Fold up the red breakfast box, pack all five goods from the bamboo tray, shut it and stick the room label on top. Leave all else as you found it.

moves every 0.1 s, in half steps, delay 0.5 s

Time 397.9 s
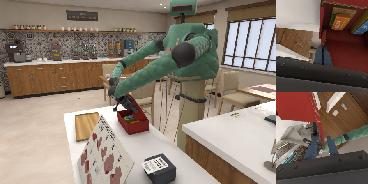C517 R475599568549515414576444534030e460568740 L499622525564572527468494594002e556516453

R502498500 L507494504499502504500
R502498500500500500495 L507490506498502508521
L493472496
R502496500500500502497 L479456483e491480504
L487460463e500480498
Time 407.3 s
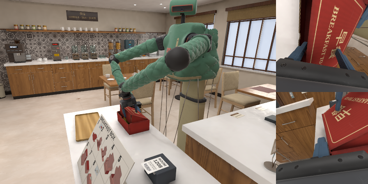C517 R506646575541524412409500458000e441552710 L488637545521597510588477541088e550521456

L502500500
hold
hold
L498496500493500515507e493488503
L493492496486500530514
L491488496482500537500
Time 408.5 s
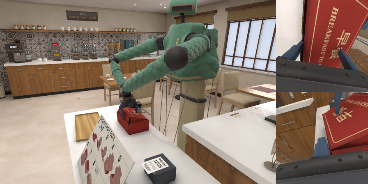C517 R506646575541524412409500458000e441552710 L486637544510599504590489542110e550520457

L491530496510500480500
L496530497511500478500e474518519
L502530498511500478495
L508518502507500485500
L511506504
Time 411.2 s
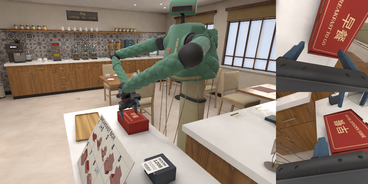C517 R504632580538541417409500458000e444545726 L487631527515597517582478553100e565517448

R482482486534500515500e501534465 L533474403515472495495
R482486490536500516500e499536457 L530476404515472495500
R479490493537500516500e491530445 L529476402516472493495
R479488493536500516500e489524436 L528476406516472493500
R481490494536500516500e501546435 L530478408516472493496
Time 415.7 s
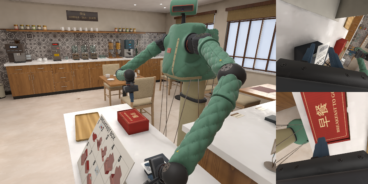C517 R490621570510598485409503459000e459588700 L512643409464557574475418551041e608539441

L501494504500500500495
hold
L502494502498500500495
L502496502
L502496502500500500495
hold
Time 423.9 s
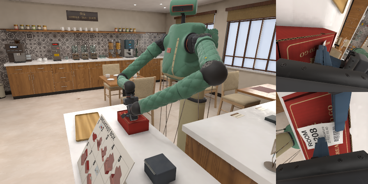C517 R491640553510598486409503458000e464596685 L482637542466557575476418552000e589536443

hold
hold
L499494504
L499494504500500500514
L501494504500500500509
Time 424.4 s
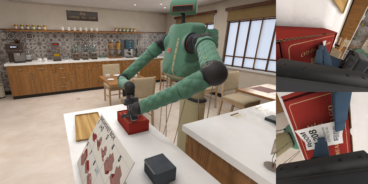C517 R491640553510598485409503458000e466598685 L482637542466557574476418552000e589536443

hold
L502498502
hold
hold
L502498502500500500508
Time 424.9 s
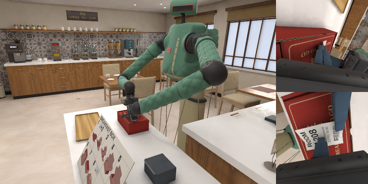C517 R491641553510598485409503458000e466598685 L482637542466558574477418553008e589536443

hold
hold
L500496502
hold
L506488493
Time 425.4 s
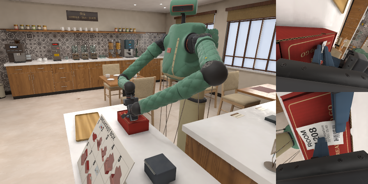C517 R491641553510598486409503458000e466598685 L482637542466557574476418552008e589536443

L512476480
L517468469
L518464463500500500515
R502494502 L522452454
R502482502500500500518 L527436442500500500521
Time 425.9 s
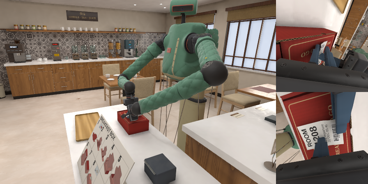C517 R491641553510598486409503458000e466598685 L482637542466557575476418552016e589536443

R502478502 L532426435
R502480502500500500536 L534424436500500498515
R504488503 L534426436
R502490502 L532426437
R499500504 L523448458e537480498
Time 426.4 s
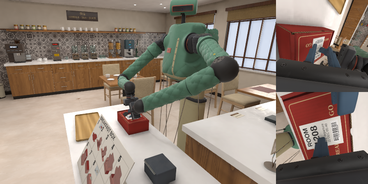C517 R491640553510598486409503458000e466598685 L487628531466557574476418552041e599531440

R499510504 L509476486e504490499
R500520502
R500522502
R502512502
hold
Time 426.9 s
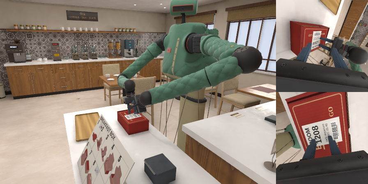C517 R491637553510598486409503458036e465597684 L495609514466557574476418552060e619520437

R504494503
R504482503500500500522 L502498502
R502478502
R500482502498500500540
R499488504
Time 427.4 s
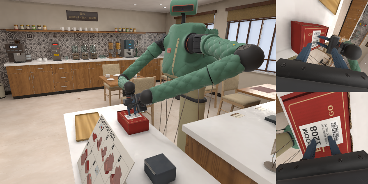C517 R491641553510598486409503458036e466599685 L495608513466557575475418552060e621518437

R501490504
R502500502e496494491
R502510502
R500518502
R502520502
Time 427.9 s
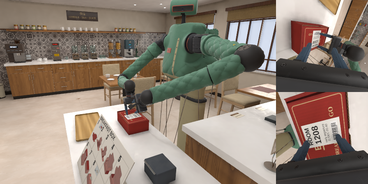C517 R491638553510598485409503458080e465598685 L495608513466557575476418552060e621518437

R502512502
hold
hold
hold
hold
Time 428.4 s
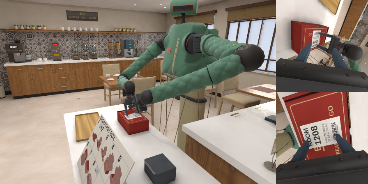C517 R491640553510598485409503458080e465598685 L495608513466557575476418552060e621518437

hold
L500498502
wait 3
R498462508
R493422513e477474493
R479404530500500500500e468462507
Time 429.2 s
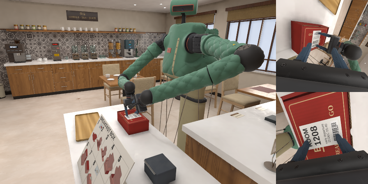C517 R491641553510598485409503458080e466598685 L495608513466557575476418552060e621518437

R467416548e469460528
R457420560e470458545
R454424564
R456430564
R457430560
R471456539
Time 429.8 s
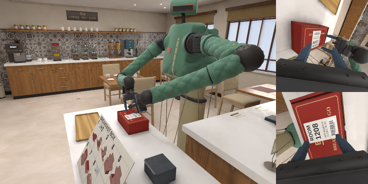C517 R489629555510598485409503458080e462594686 L495608513466557575476418552060e621518437

R491484514
hold
R502498500
hold
hold
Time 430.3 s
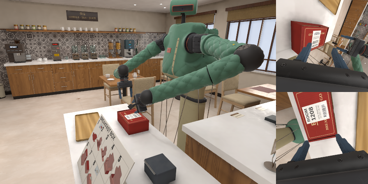C517 R477610571510598485409503458080e456583701 L495608513466557575476418552060e621518437

R501496506
hold
hold
hold
hold
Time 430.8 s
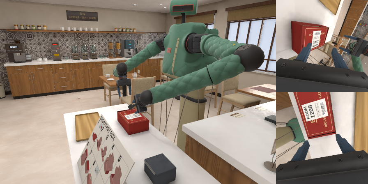C517 R476608572510598486409503458080e455582702 L495609512466557575476418552060e621518437

hold
hold
hold
hold
hold
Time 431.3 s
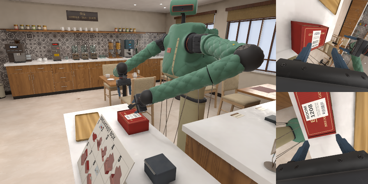C517 R476608572510598485409503458080e455582702 L495608513466557575476418552060e621518437

hold
hold
hold
hold
hold
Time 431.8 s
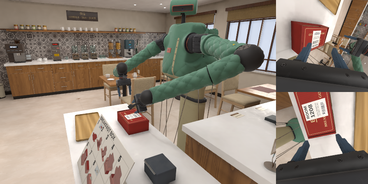C517 R476608572510598485409503458080e455582702 L495608513466557575476418552060e621518437

done
